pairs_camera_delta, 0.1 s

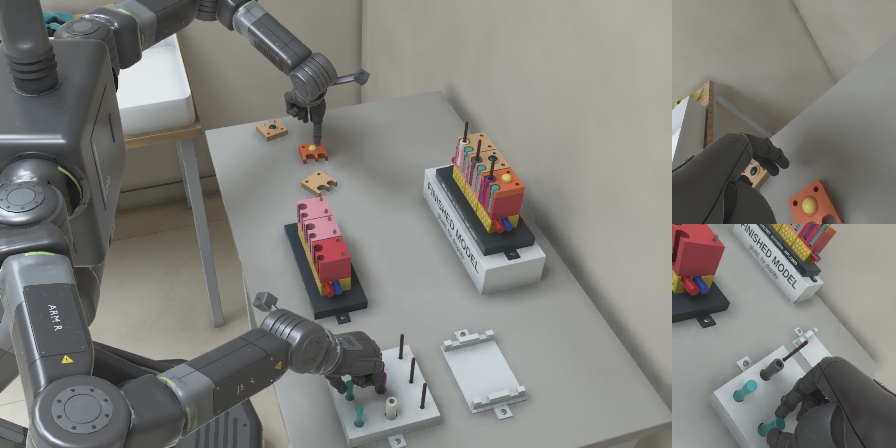R 21 246 1163, 1 74 67, 81 -41 43, 3, tips 15 34 125, 16 60 126, 6 44 74, -10 40 66, -22 39 59. L -51 -211 1648, 1 74 68, 23 66 -72, 72, tips 15 -3 124, 24 -90 126, 7 -90 125, -10 -40 66, -22 -39 59. Base. Camera 1037, -1 -73 -68

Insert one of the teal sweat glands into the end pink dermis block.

R: position x=+1 y=-5 z=-5 grip=-3 thumb thumb_x=+1 thumb_y=+10 thumb_z=-4 index index_x=+2 index_y=-10 index_z=-4 middle middle_x=+0 middle_y=+0 middle_z=-3 ring ring_x=+0 ring_y=+0 ring_z=-3 little little_x=+1 little_y=+0 little_z=-3 | L: position x=+0 y=+0 z=+0 rotation rx=+0.0 ry=+0.1 rz=+0.1 thumb thumb_x=+0 thumb_y=+0 thumb_z=+0 index index_x=+0 index_y=+0 index_z=+0 middle middle_x=+0 middle_y=+0 middle_z=+0 ring ring_x=+0 ring_y=+0 ring_z=+0 little little_x=+0 little_y=+0 little_z=-1 | base forward=+0 left=+0 turn_left=+0.0
